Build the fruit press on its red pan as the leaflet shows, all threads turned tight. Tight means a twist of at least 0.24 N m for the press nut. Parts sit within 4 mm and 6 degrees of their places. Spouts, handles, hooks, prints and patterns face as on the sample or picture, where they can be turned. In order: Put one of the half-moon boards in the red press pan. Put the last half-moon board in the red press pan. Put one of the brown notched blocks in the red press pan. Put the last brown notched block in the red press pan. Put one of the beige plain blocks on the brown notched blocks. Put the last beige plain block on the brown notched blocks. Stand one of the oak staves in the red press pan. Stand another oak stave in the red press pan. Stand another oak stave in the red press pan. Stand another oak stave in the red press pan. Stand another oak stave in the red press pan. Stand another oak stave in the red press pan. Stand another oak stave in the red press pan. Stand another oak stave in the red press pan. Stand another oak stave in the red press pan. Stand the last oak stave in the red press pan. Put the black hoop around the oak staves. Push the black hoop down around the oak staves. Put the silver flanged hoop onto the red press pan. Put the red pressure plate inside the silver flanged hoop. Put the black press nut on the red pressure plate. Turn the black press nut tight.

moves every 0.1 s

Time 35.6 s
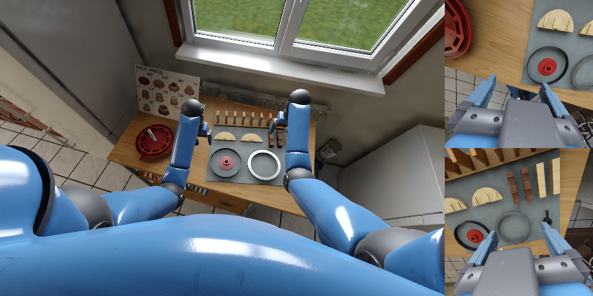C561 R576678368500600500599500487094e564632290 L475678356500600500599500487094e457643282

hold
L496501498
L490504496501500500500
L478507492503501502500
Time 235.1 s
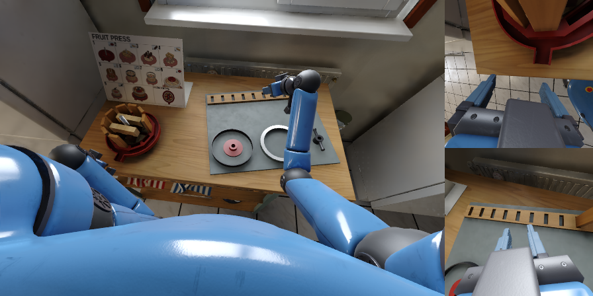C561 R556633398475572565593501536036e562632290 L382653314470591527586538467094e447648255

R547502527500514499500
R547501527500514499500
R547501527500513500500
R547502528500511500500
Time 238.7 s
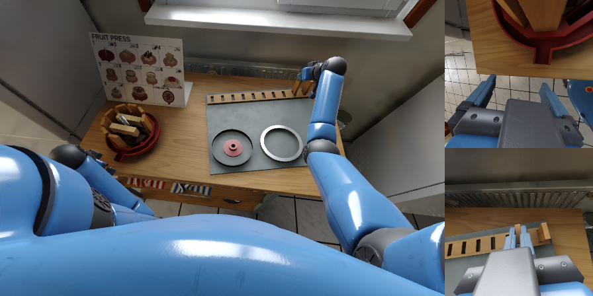C561 R595636421494572569600500509011e577614306 L382653314470591527586538467094e447648255

R464476488500494500500
R454480484500491500500
R450484482500487500500
R449488480500485500500
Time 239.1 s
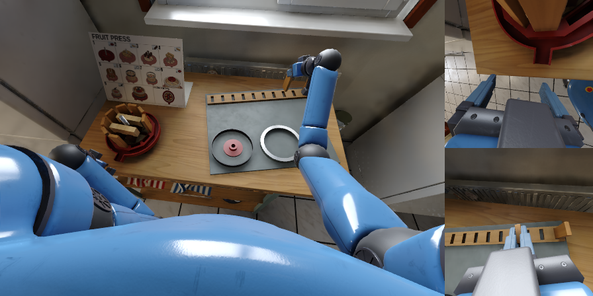C561 R577627415485572568597499522011e571619304 L382653314470591527586538467094e447648255

R448490479500483501500
R447492479500483501500
R448492478501483500500
R448493477501483500500
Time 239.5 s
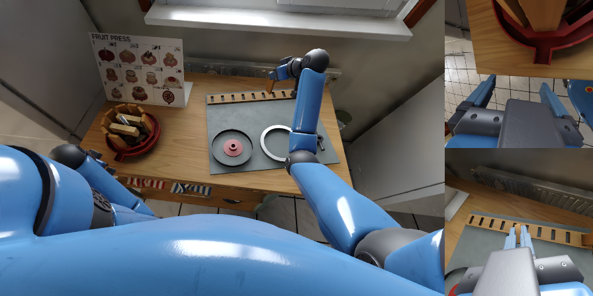C561 R553623405468571563589499546011e564623301 L382653314470591527586538467094e447648255

R448494477500483501500
R448495477500483501500
R448495476500483501500
R449495475500483501500
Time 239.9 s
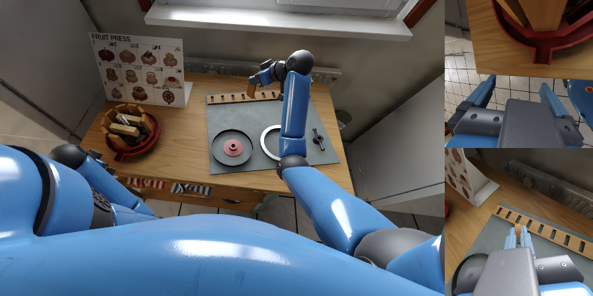C561 R533621397455571554577499564011e557625299 L382653314470591527586538467094e447648255

R449496475501483501500
R450496475501483501500
R450496474500483501500
R450497474500483501500
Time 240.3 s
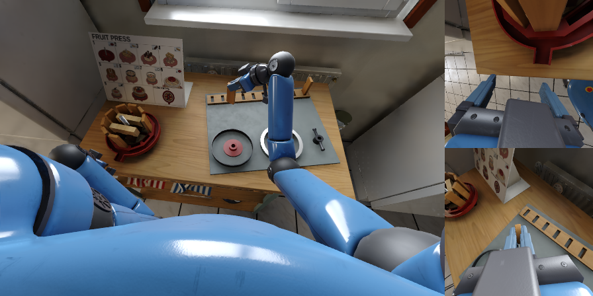C561 R508619384440570540555500584011e550626297 L382653314470591527586538467094e447648255

R450498474500483500500
R451498474500483500500
R451498474500483501500
R451498474500484501500
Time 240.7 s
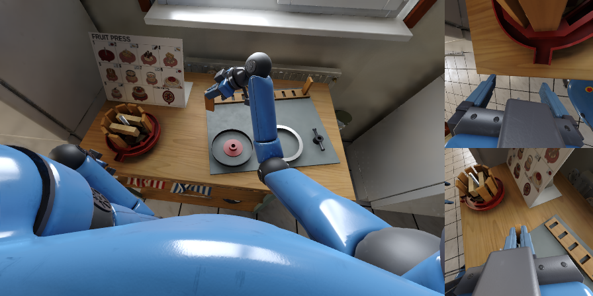C561 R486618373432569523531500595011e542625297 L382653314470591527586538467094e447648255

R451498474500484501500
R451499474500483501500
R451499474500483501500
R452500475500484501500
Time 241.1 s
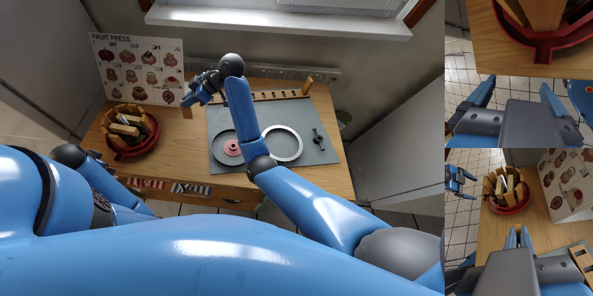C561 R464618361427569505506500600011e532622297 L382653314470591527586538467094e447648255

R451501476500484501500
R451501476500484501500
R451502476500484501500
R452503478500484501500
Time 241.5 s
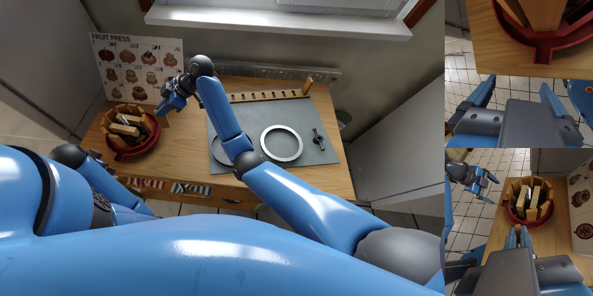C561 R441619350428568486481500598011e521616298 L382653314470591527586538467094e447648255

R451504479500485501500
R451506480500487500500
R452510483500490500500
R458514487500494500500
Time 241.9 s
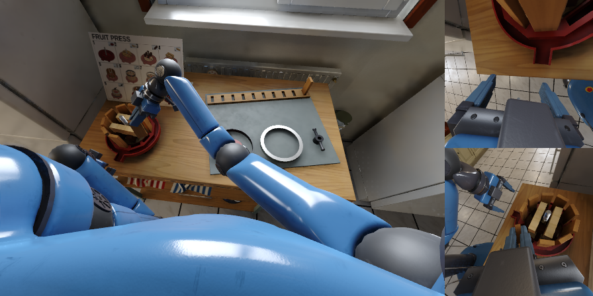C561 R422621343431567472463500593011e508605299 L382653314470591527586538467094e447648255

R468519491
R480520495
R492517499
R500512501
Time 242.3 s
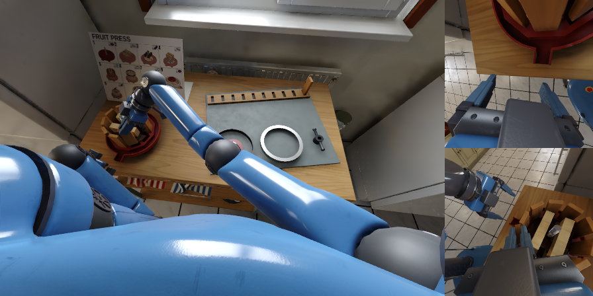C561 R410630339432567470460500591011e503600298 L382653314470591527586538467094e447648255

hold
hold
hold
hold
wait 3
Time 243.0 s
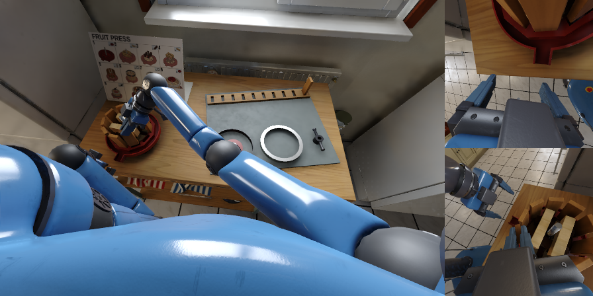C561 R410632339432567470460500592011e503601298 L382653314470591527586538467094e447648255

R500502500500500501500
R501505501
R502506501500500501500
R502505501500500500500
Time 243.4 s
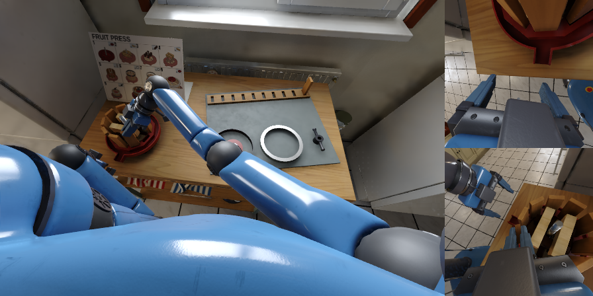C561 R410634339431566470460500592011e504602298 L382653314470591527586538467094e447648255

R499507500501500498500
R497508498503500496500
R496508498503500496500
R497507499501500497500
